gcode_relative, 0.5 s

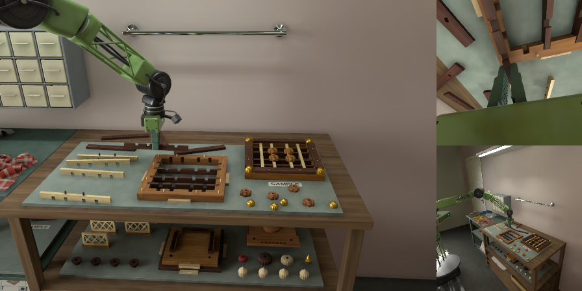R 1096 -23 65, -2 3 -100, -79 -61 0, 8. Base. Camera 352 -942 625, 69 59 -42, 64 -76 -1

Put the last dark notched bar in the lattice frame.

G91 G1 X31.8 Y-96.3 Z-3.4 A1.0 B0.8 C-1.3 S0.5
